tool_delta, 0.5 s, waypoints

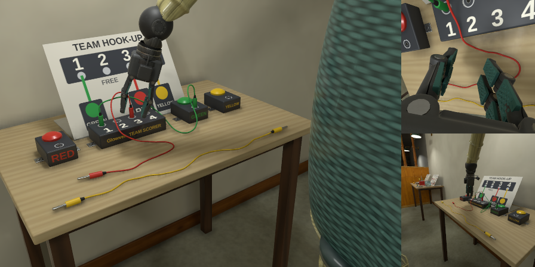R -187 385 975, -32 95 -5, 94 32 14, 46. Camera 513, -1 43 90, 100 1 0

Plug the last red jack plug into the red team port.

R437468512522467554500
